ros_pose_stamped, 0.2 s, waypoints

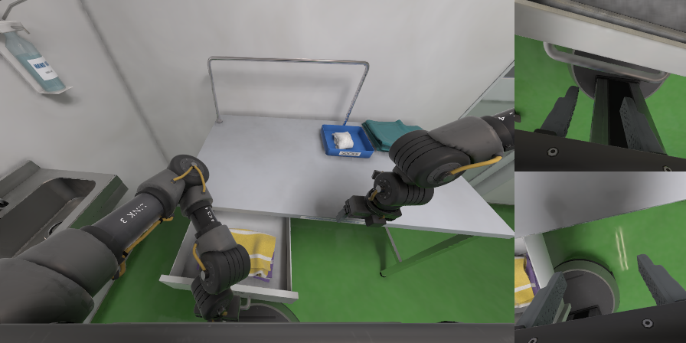R 381 -303 911, 17 -2 -99, -10 -100 0, 84. L 163 102 739, -15 2 -99, -10 -100 0, 50. Base. Head 0 47. Camera 130 -1 1402, 68 0 -73, 0 -100 0
right_pose: {position: {x: 0.3814, y: -0.3031, z: 0.9115}, orientation: {x: 0.995, y: -0.049, z: 0.085, w: 0.004}}
right_gripper: {position: 0.0841}
left_pose: {position: {x: 0.1628, y: 0.1022, z: 0.7391}, orientation: {x: -0.996, y: 0.048, z: 0.074, w: 0.004}}
left_gripper: {position: 0.0502}
base: {forward: 0.0000, left: 0.0000, turn_left: 0.000}
head: {pan: -0.001, tilt: 0.822}

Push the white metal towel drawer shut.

right_pose: {position: {x: 0.3815, y: -0.3029, z: 0.9116}, orientation: {x: 0.995, y: -0.049, z: 0.085, w: 0.004}}
left_pose: {position: {x: 0.1632, y: 0.1002, z: 0.7081}, orientation: {x: -0.998, y: 0.049, z: 0.044, w: 0.001}}
head: {pan: -0.003, tilt: 0.822}
